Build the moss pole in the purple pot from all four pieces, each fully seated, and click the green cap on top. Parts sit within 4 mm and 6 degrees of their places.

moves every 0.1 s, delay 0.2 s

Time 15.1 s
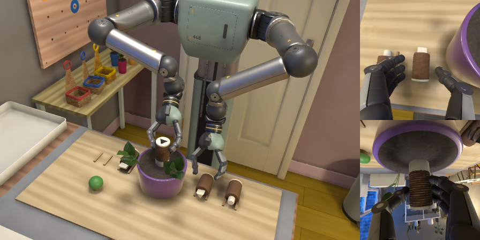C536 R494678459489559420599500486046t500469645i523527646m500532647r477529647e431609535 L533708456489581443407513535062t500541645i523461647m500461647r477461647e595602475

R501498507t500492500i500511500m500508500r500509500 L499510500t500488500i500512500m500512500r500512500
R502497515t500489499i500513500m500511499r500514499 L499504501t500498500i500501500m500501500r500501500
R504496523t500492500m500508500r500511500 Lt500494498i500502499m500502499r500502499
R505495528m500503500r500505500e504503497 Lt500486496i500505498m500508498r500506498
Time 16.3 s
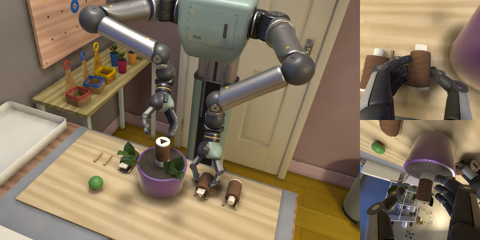C536 R486676477496565424590535526065t500458645i523541646m500541647r477541647e419599546 L532711455489581443407512535041t500529644i523474646m500470646r477472646e595604475

R471502513510466531500 L500443502505482517500
R471507513510466531500 L501437502508474524500e534470506
R471513512510466531500 L502435501509470529500e538472509
R474517511510466532500 L501435501510467531500e539476511
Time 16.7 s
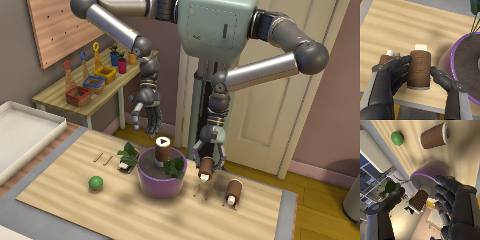C536 R473678483500574433543560567065t500458645i523541646m500541647r477541647e410592560 L532688455483582445401487511041t500529644i523475646m500470646r477472646e607592476

R479520509510466532500 L501436501511466532500e534481512
R486521506510466532500 L500440501510466532500e529482512
R494521503510467532500 L496451501510467532500e519487510
R500521502510467532500e519506469 L488463502510467532500e506493504
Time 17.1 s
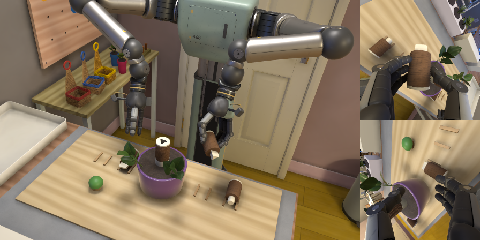C536 R463687486494582443475554580065t500458645i523541646m500541647r477541647e411589560 L532660455472579446426446460041t500529644i523475646m500470646r477472646e622583481

R502521501510466532500e519514469 L477479503510466532500e487496497
R502521501510467531500e523511469 L466492505510466532500
R501518501509470528500e521514474 L457498507510466533500e454492491
R500513501506476522500e516512481 L455499507510466533500e445490493
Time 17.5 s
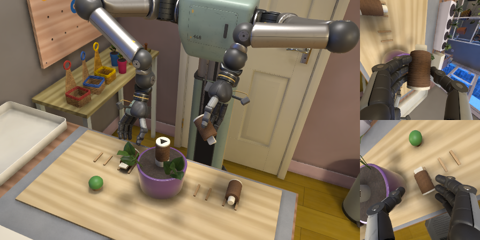C536 R463696487481584449420517558065t500458645i523541646m500541647r477541647e420593546 L523650456463572441486433427041t500529644i523475646m500470646r477472646e618580481

R500508502504486514500e512506488 L457499507510466532500
R501502502502493507500 L460499508510466532500e440496499
R501500502 L465499507510467532500e440480510
L473499505509469531500e444467520
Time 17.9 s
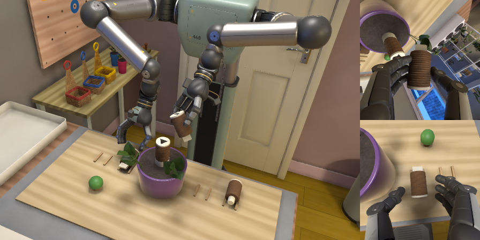C536 R463700487474582449407493537065t500458645i523541646m500541647r477541647e425596540 L504650458463564433553455428041t500529644i523475646m500470646r477472646e592576479

L480498504508471529500e450467525
L488498504507476524500e462477522
L494498502505484515500e477486515
L499499500503492507500e490493507
